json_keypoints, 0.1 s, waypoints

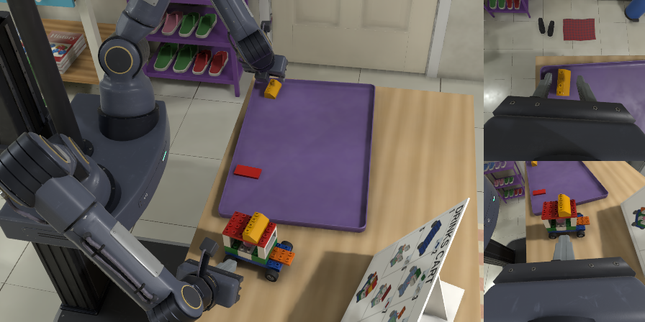R 449 -307 120, 16 81 -57, 98 -19 0, 0. L 398 376 61, 6 57 -82, 99 -11 0, 50. Base. Camera 691 -958 1093, -21 68 -71, 97 22 -7
{"right": {"points": [429.9, -403.9, 188.9, 438.7, -305.3, 120.3, 458.3, -309.1, 120.3]}, "left": {"points": [391.1, 307.1, 159.4, 433.1, 371.6, 61.0, 363.8, 379.4, 61.2]}, "base": [0.0, 0.0, 0.000]}

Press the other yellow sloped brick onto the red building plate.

{"right": {"points": [428.8, -403.9, 188.8, 439.1, -305.6, 120.0, 458.6, -309.7, 120.0]}, "left": {"points": [391.9, 305.5, 139.7, 434.0, 370.1, 41.4, 364.8, 378.2, 41.8]}, "base": [0.1, 0.1, 0.000]}
